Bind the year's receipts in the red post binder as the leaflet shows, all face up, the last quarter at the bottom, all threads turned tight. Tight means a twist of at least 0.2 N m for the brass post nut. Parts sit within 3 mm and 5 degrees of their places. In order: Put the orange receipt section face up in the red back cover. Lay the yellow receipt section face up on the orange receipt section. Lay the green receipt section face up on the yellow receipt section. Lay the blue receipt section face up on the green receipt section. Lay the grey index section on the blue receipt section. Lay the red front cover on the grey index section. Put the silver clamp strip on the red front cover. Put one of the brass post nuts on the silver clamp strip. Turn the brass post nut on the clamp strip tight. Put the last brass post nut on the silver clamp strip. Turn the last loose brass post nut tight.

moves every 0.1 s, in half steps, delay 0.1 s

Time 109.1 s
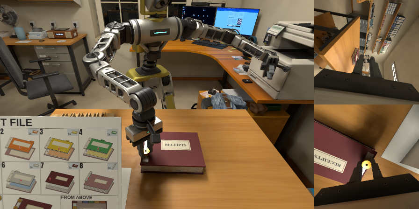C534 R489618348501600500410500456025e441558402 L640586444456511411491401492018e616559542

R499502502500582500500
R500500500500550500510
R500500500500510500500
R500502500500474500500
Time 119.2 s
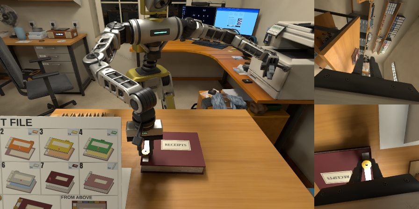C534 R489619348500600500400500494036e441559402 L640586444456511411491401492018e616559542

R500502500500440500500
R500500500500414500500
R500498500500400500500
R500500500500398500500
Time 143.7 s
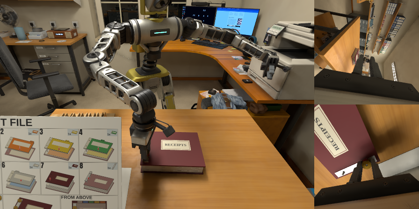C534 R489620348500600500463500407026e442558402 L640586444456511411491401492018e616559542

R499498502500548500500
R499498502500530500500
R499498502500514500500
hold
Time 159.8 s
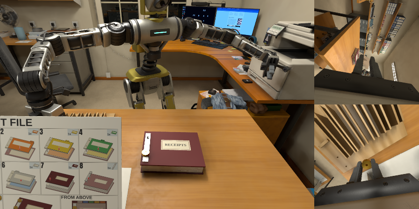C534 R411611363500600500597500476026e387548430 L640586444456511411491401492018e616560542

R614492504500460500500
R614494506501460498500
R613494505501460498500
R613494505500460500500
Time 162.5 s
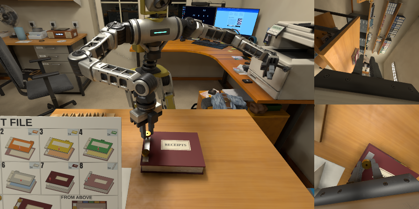C534 R489617368500600501574500567026e427558404 L640586444456511411491401492018e616560542

R500508500
R500504500499500502500
hold
hold
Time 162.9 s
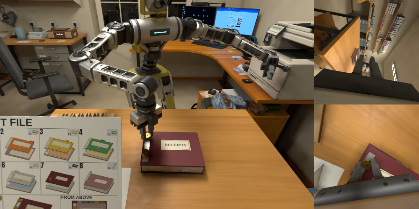C534 R489619368500600500574500567026e427558404 L640586444456511411491401492018e616560542

R500500500500514500500
R500500500500536500500
R500500500499568502500
R500500500500596500500
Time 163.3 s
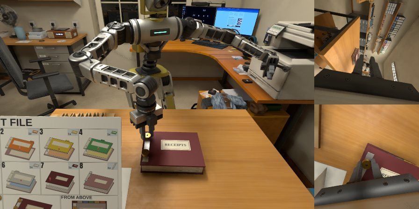C534 R489619368500600500589500545026e427558404 L640586444456511411491401492018e616560542

R500500500500608500500
R500500500499610502500
R500500500500612500500
R500500500500612500500
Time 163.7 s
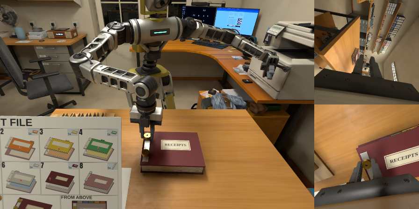C534 R489619368500600500594500467026e427560405 L640586444456511411491401492018e616560542

R500500500500612500500
R500500500500612500500
R500500500500612500500
R499500502500612500500
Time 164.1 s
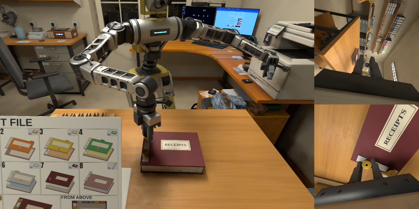C534 R489619368500600500540500408026e427561405 L640586444456511411491401492018e616560542

R499498502500612500500
R499498502500612500500
R499498502500612500500
R499498502500612500500
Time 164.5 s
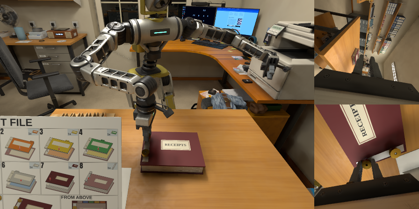C534 R489619368500600500460500408026e427563406 L640586443456511411491401492018e616560542

R499498502500612500500
R499498502500612500500
R499498502500612500500e500502500
R499498502500612500500
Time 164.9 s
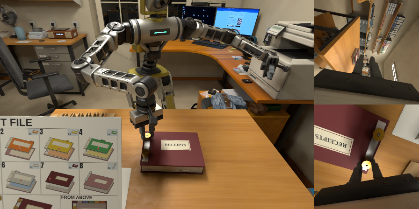C534 R489619368500600500406500467026e428564406 L640586443456511411491401492018e616560542

R500498503500612500500
R500498503500612500500
R500498503500612500500
R502498501500612500500
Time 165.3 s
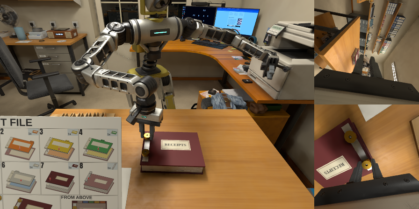C534 R489619368500600499412500547026e428566406 L640586443456511411491401492018e616560542

R502498501500612500500
R502498501500612500500
R502498501500612500500
R502498501500608500500
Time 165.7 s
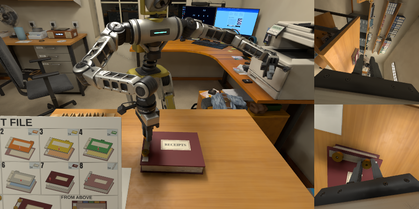C534 R489619368499600500474500597026e429568407 L640586444456511411491401492018e616560542

R500498500500582500500
R500498500500550500510
R501498498500510500500
R501500498500474500500
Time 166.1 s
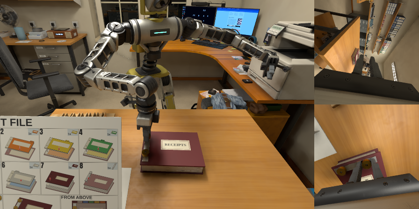C534 R489619368499600500513500599036e429570407 L640586444456511411491401492018e616560542

R500502500500436500500
R500502500500408500500
R500500500500396500500
R500500500500396500500
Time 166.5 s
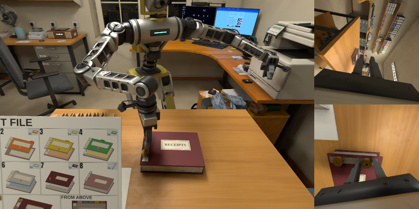C534 R490619368500600500455500590036e429568407 L640586444456511411491401492018e616560542

R500500500500396500500
R500500500500394500500
R500500500500394500500
R500500500500394500500
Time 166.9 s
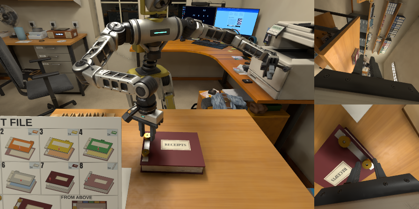C534 R490619368500600499406500533036e428566406 L640586444456511411491401492018e616560542

R500500500500394500500
R500500500500394500500
R500500500500394500500
R500500500500394500500
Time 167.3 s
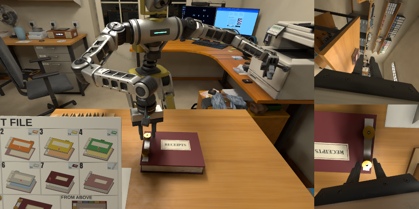C534 R490619368500600500410500457036e428564406 L640586444456511411491401492018e616560542

R500500500500396500500
R500500500500396500500
R500498500500394500500
R500500500500394500500
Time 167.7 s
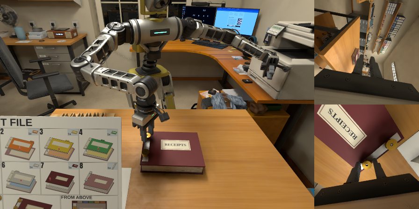C534 R490619368500600500466500406036e428563405 L640586444456511411491401492018e616560542

R500500500500394500500
R500500500500394500500
R500500500500394500500
R500500500500394500500
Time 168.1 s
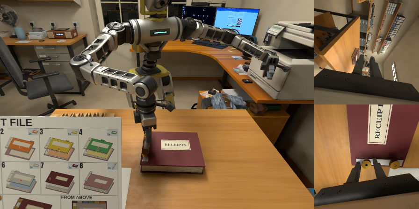C534 R490619368500600500542500409036e427561405 L640586444456511411491401492018e616560542

R500500500502394501500
R500500500502394501500
R500500500500394500500
R500500500500396500500
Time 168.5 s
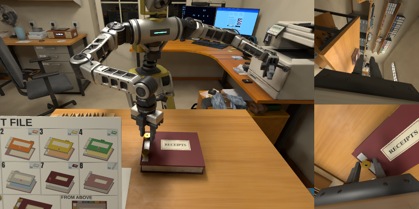C534 R490619368500600500594500465036e428560405 L640586444456511411491401492018e616560542

R500500500500396500500
R500500500500394500500
R500500500500394500500
R500500500500398500500
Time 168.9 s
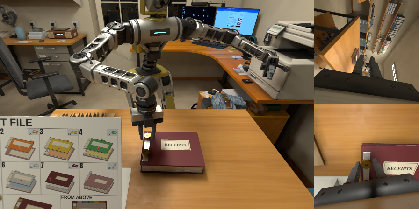C534 R489619368500600500592500540036e428559405 L640586444456511411491401492018e616560542

R500500500500422500500
R500500500500450500500
R500500500500476500500
hold
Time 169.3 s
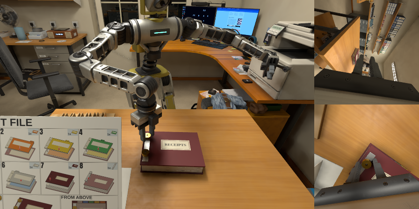C534 R489619368500600500567500574036e428558404 L640586444456511411491401492018e616560542

hold
R500500500500516500464
R500500500500536500500
R500500500500566500500
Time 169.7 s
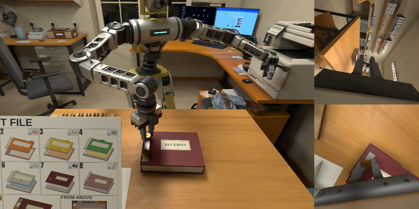C534 R489619368500600500576500565026e428558404 L640586444456511411491401492018e616560542

R500500500500590500500
R500500500500602500500
R502500501500606500500
R502500501500606500500
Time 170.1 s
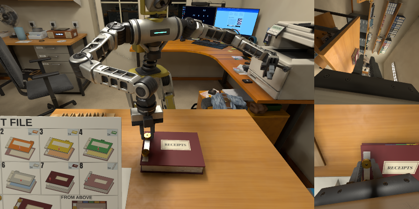C534 R489619368500600500600500500026e428560405 L640586444456511411491401492018e616560542

R502500501500606500500e500498500
R502500501500606500500
R502500501500606500500
R503500500500604500500
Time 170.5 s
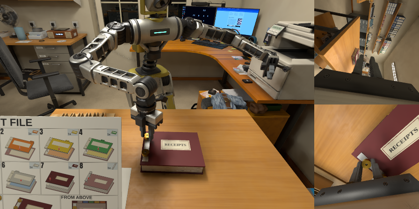C534 R489619368500600500571500430026e427560405 L640586444456511411491401492018e616560542

R503500500500604500500
R503500500500606500500
R503500500500606500500
R503500500498606499500
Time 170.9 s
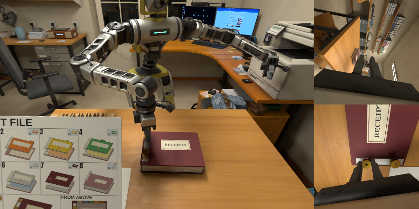C534 R489619368500600500502500400026e428561405 L640586444456511411491401492018e616560542

R504500498498606499500
R504500498498606499500
R504500498498606499500
R504498498498606499500
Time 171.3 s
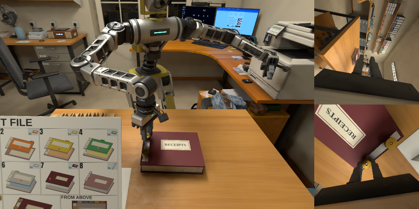C534 R489619368500600500431500428026e428563406 L640586444456511411491401492018e616560542

R503498497498606499500
R503498497498606499500
R503498497498606499500
R503498497500606500500
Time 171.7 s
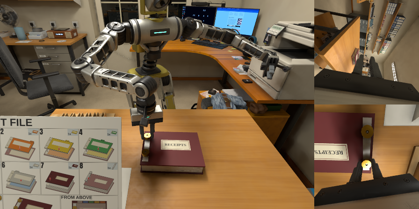C534 R489619368500600500400500497026e428565406 L640586444456511411491401492018e616560542

R503498497500606500500
R501498496499606502500
R500498497499606502500
R500498497499606502500
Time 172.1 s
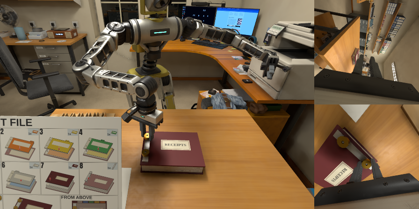C534 R490619368500600500427500568026e428567407 L640586444456511411491401492018e616560542

R500498497500606500500
R500498497500606500500
R500498497500602500500
R498498499500578500500
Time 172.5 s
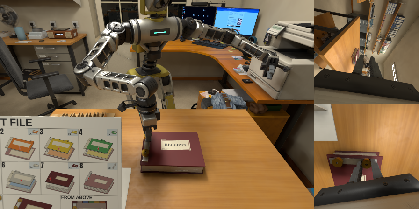C534 R490619368500600500495500600026e429569407 L640586444456511411491401492018e616560542

R500498500500548500510
R500500500500510500500
R500500500500474500500
R500502500500436500500
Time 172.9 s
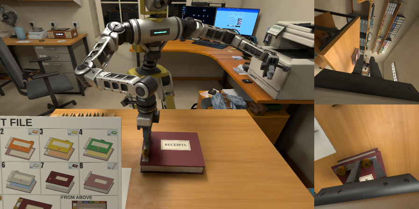C534 R490619368500600500506500600036e429570407 L640586444456511411491401492018e616560542

R500500500500408500500
R500500500500396500500
R500500500500394500500
R500500500500396500500
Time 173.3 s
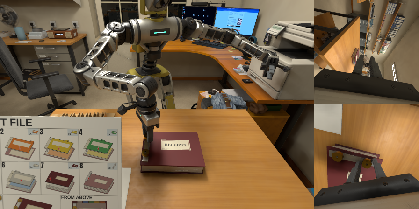C534 R490619368500600500439500579036e429567407 L640586444456511411491401492018e616560542

R500500500500396500500
R500500500500394500500
R500500500500394500500
R500500500498394499500
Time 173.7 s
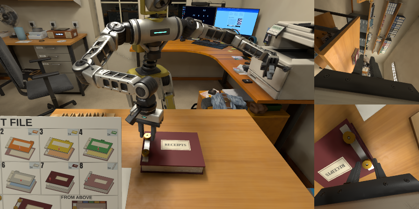C534 R490619368500600500401500514036e428566406 L640586444456511411491401492018e616560542

R500500500498394499500
R500500500500394500500
R500500500500394500500
R500500500500394500500
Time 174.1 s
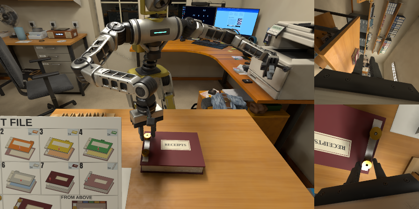C534 R490619368501600500420500440036e428564406 L640586444456511411491401492018e616560542

R500500500500394500500
R500500500500396500500
R500500500500396500500
R499500502500394500500
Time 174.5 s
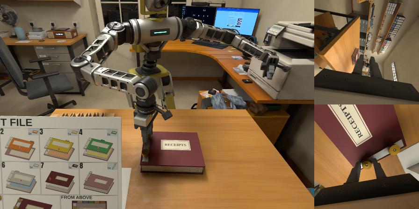C534 R490619368500600500484500401036e428562405 L640586444456511411491401492018e616560542

R500500500500394500500
R500500500500394500500
R500500500500394500500
R500500500500394500500
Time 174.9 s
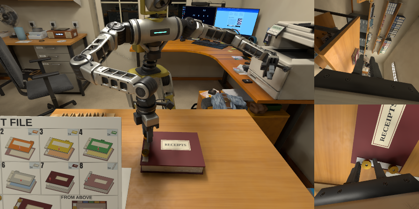C534 R490619368500600500558500419036e428561405 L640586444456511411491401492018e616560542

R500500500500394500500
R500500500500394500500
R500500500500394500500
R500500500500396500500
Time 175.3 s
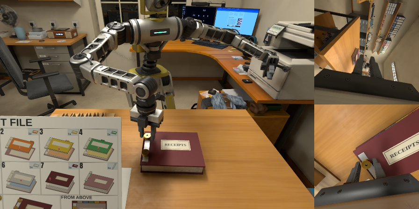C534 R490619368500600500599500483036e428560405 L640586444456511411491401492018e616560542

R500500500500396500500
R500500500500394500500
R500500500500398500500
R500498500500422500500
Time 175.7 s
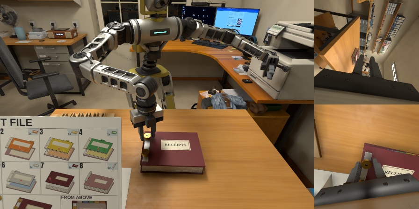C534 R489619368500600500583500556036e428559405 L640586444456511411491401492018e616560542

R500498500500450500500
R500500500500476500500
R500502500500492500500
hold
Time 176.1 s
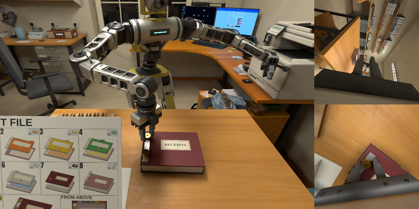C534 R490619368500600500567500574036e428558404 L640586444456511411491401492018e616560542

hold
R500500500500516500464
R500500500500536500500
R500500500500566500500
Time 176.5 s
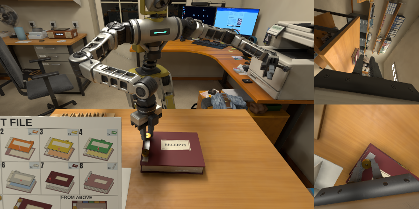C534 R489619368500600500576500565025e428559405 L640586444456511411491401492018e616560542

R500500500500590500500
R500500500500602500500
R502500501500606500500
R502500501500606500500e501498498
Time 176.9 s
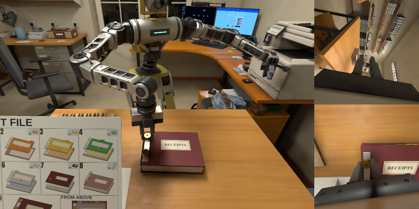C534 R489619368500600500600500500025e428560405 L640586444456511411491401492018e616560542

R502500501500606500500
R502500501500606500500
R502500501501606498500
R502500501501606498500
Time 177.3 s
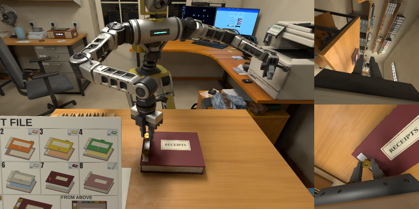C534 R489619368500600500571500430025e427560405 L640586444456511411491401492018e616560542

R503498500500606500500
R503498500500606500500
R503498500500606500500
R503498500500606500500
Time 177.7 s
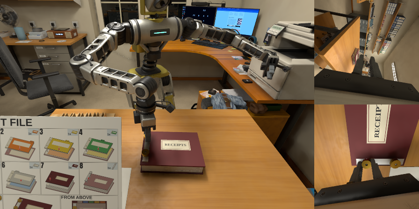C534 R489619368500600500501500400025e428561405 L640586444456511411491401492018e616560542

R503498500498606499500
R503498500498606499500
R503498500498606499500
R501498498500606500500
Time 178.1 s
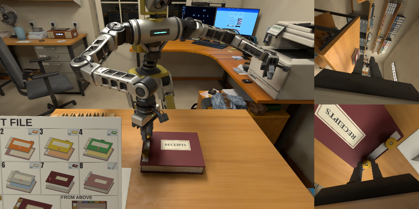C534 R489619368500600500430500428025e428563406 L640586444456511411491401492018e616560542

R501498498500606500500
R501498498498606499500
R501498498498606499500
R501498498498606499500
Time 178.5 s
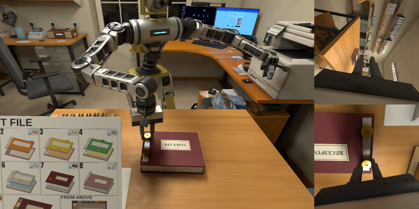C534 R489619368500600500400500498025e428565406 L640586444456511411491401492018e616560542

R501498498500606500500
R501498498500606500500
R501498498500606500500
R501498498500606500500
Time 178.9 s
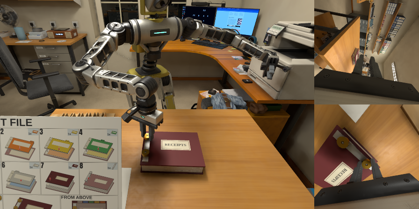C534 R489619368500600500427500569025e428567406 L640586444456511411491401492018e616560542

R501498498500606500500
R501498498500606500500
R500498500500600500500
R500498500500578500500
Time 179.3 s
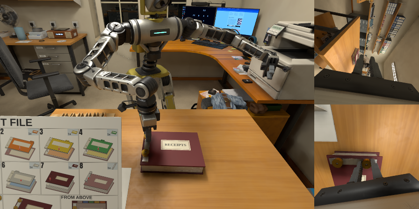C534 R489619368500600500495500600025e429569407 L640586444456511411491401492018e616560542

R500498500500548500511
R500498500500510500500
R500500500500474500500
R500502500500436500500
